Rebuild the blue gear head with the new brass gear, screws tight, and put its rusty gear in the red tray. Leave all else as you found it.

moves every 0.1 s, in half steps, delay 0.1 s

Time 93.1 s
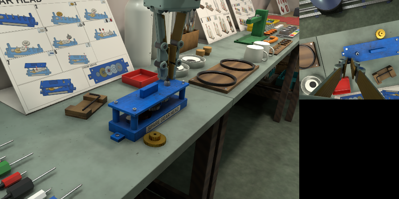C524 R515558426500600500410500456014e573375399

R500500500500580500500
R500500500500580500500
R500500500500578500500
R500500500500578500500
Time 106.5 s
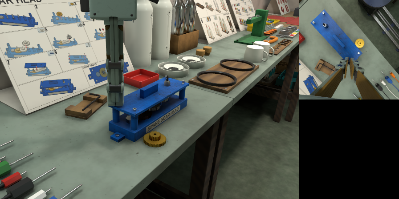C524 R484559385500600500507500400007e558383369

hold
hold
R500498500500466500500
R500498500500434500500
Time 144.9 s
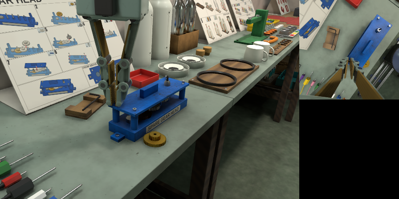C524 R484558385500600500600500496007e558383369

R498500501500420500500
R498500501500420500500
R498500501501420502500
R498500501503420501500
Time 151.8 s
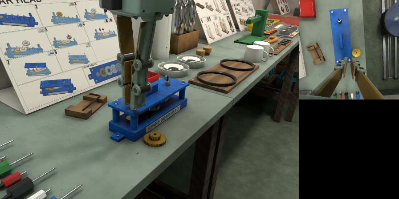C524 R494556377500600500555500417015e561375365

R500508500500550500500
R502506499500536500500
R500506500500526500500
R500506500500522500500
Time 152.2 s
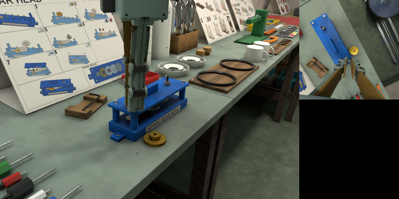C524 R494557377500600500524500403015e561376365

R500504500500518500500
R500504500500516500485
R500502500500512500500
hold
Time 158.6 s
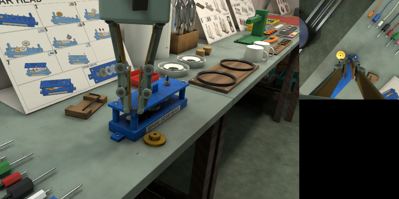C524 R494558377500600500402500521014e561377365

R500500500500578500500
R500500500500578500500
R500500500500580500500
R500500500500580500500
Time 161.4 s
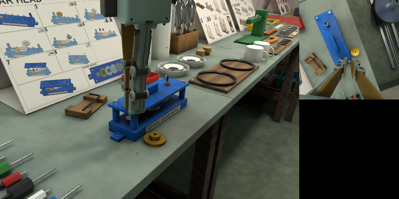C524 R494558377500600500527500404014e561377365

R500500500500540500500
hold
hold
R500502500500498500492
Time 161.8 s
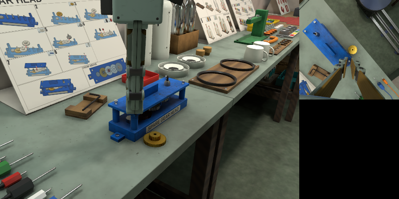C524 R494558377500600500509500400014e561377364

hold
R500500500
hold
hold
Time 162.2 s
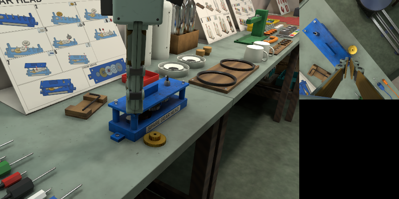C524 R495559377500600500510500400007e561377364

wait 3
R498498501500466500500
R498498501500434500500
R498498501500420500500
R500498500500418500500
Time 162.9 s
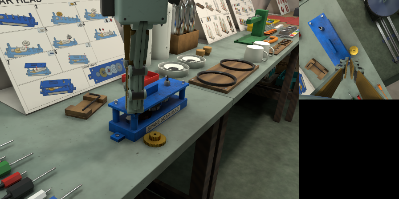C524 R494559377500600500540500408007e560377365

R500500500500418500500
R499500503500420500500
R499500503500420500500
R499500503501420502500
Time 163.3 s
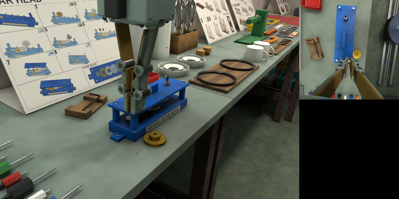C524 R495558377500600500585499448007e560377365

R498500501501420502500
R498500501500420500500
R498500501500420500500
R499500503500420500500
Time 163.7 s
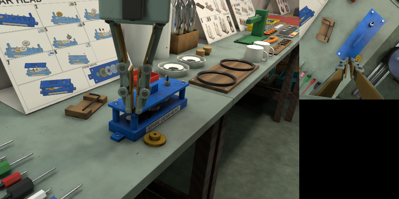C524 R495558377500600499600500506007e561377365

R499500503503420501500
R498500501503420501500
R498500501501420502500
R497500502500420500500
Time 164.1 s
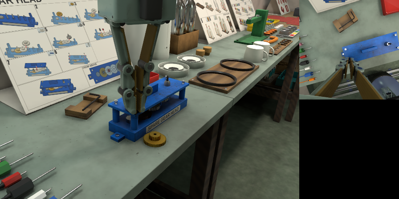C524 R495558377500600500579500561007e561377365

R497500502500420500500
R497500502501420502500
R498500501501420502500
R498502501501420502500
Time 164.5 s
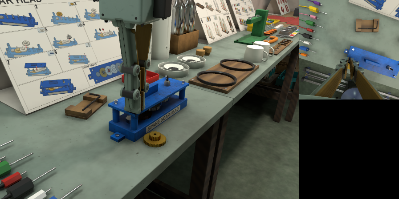C524 R495558377500600499530501595007e561377365

R498502501501420502500
R498502501501420502500
R497502499502420499500
R497502499502420499500
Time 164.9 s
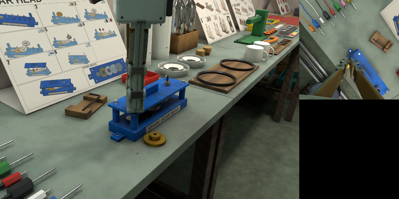C524 R495558377500600500470500595007e561377365

R498502501501420502500
R498502501499420503500
R498502501500420500500
R497502499500420500500
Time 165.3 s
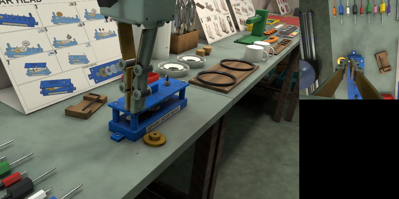C524 R495558377500600500421500562007e561377365

R497502499501420502500
R498502501501420502500
R498502501500420500500
R497502499500420500500
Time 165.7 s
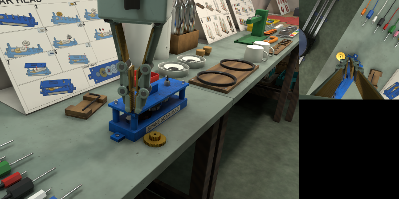C524 R495558377500600500400500506007e561377365

R497502499501420502500
R500502500501420502500
R498502501500420500500
R498502501500418500500
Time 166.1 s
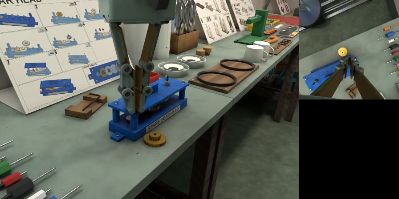C524 R495558377500600500415500448007e561377365

R500502500500420500500
R500502500501430502507
R500502500500460500500
R500502500500488500500
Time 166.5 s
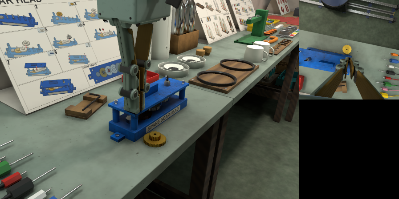C524 R495558377500600500454500411009e561377365

hold
hold
hold
hold
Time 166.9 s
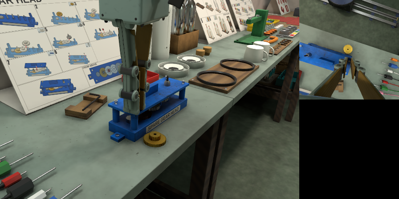C524 R495558377500600500455500410014e561377365

hold
R498500501500534500500
R500500500500568500500
R500500500500580500500
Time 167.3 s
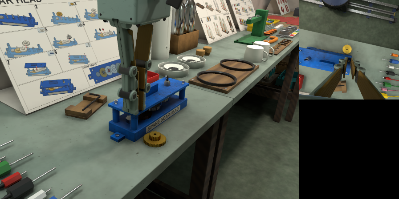C524 R494558377500600500435500424014e561377365

R500500500500580500500
R500500500500580500500
R500500500500580500500
R500500500500578500500
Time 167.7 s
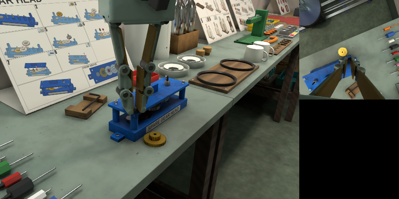C524 R495558377500600500403500475014e561377365

R500500500500580500500
R500500500500580500500
R500500500500580500500
R500500500500580500500
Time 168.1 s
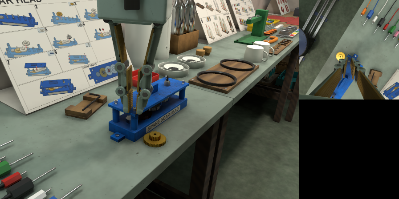C524 R494558377500600500406500535014e561377365

R500500500500580500500
R500500500500578500500
R500500500500578500500
R500500500500580500500
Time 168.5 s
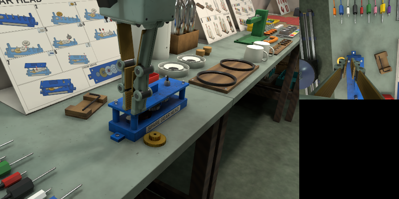C524 R494558377500600500443500582014e561377365

R500500500500580500500
R500500500500578500500
R499500498500578500500
R499500498500580500500
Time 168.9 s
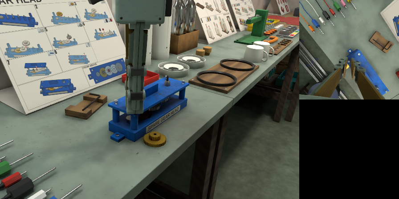C524 R494558377500600500499500600014e561377365

R500500500500580500500
R501500502500580500500
R500500500500580500500
R500500500500580500500
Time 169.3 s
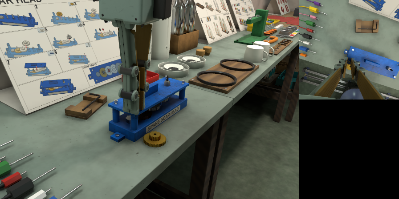C524 R494558377500600500557500582014e561377364

R500500500500580500500
R500500500500578500500
R500500500500578500500
R500500500500580500500
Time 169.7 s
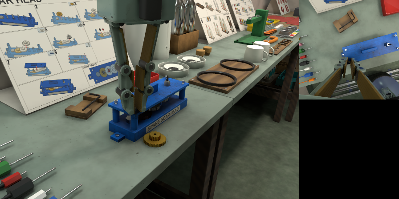C524 R494558377500600500593500536014e561377364

R500500500500580500500
R500500500500580500500
R500500500500580500500
R500500500498580501500
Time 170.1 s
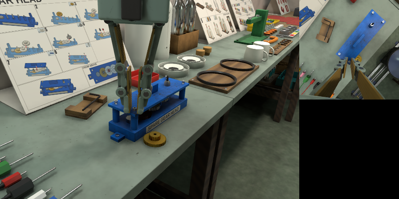C524 R494558377500600500597500476014e561377364

R500500500500580500500
R500500500500580500500
R499500498500580500500
R500500500500580500500
